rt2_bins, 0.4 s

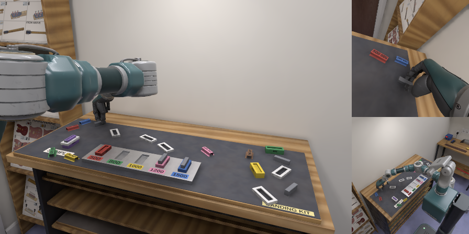R 654 100 34, 0 0 -100, 53 85 0, 9, tips 15 32 125, 24 54 126, 7 56 126, -10 40 66, -21 39 59. Base. Camera -243 -544 456, 89 30 -36, 32 -95 1

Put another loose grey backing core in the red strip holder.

0 128 128 138 128 128 128 255 128 128 128 128 128 128 127 127 126 128 128 126 129 128 126 128 128 128
